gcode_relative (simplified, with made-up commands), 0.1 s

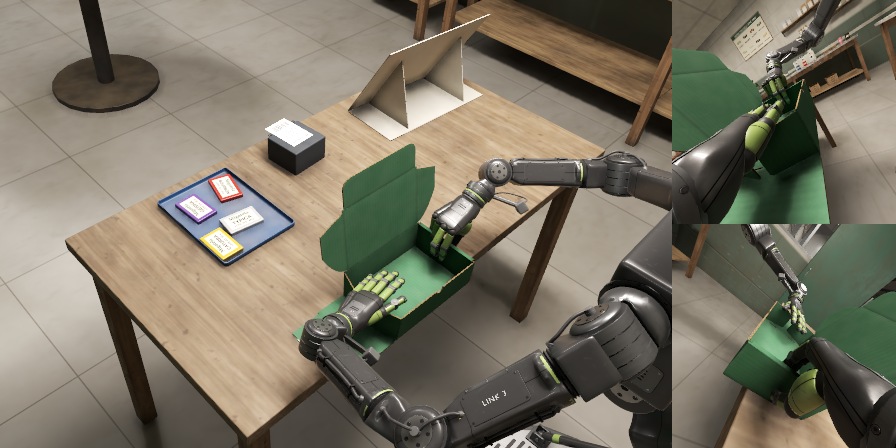R 481 -13 845, 4 32 -95, 2 95 32, 16, tips 16 25 124, 22 57 125, 5 56 124, -10 43 55, -22 42 50. L 459 223 811, -3 -52 -85, -22 84 -50, 29, tips 56 -104 74, 27 -143 97, 4 -153 102, -17 -145 97, -40 -122 87. Base. Camera -56 936 1921, 50 -53 -69, -70 -71 5

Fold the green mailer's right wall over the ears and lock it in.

T1 G91 G1 X-0.2 Y0.1 Z0.4 A0.0 B0.0 C0.0 S40.3
T1 M100 (ring) 0.0 -2.3 4.9
T1 M100 (little) 0.9 -1.2 3.1
T2 G91 G1 X0.0 Y0.0 Z0.0 A0.0 B0.0 C0.0 S29.6
